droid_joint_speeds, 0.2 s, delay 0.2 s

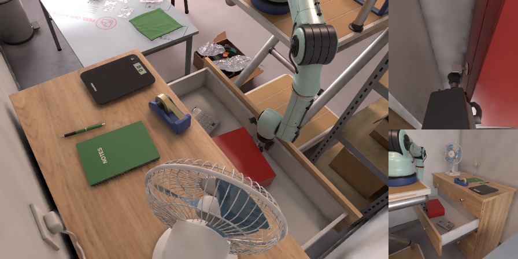R joints -58 93 5 90 43 -4 -82, 472 269 41, -3 3 -100, 99 12 -3, 40. Camera 1136 644 1127, -36 -46 -81, -83 56 6

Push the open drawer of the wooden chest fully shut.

[-0.10, -0.02, -0.07, -0.06, 0.03, 0.10, 0.07, 0.00]
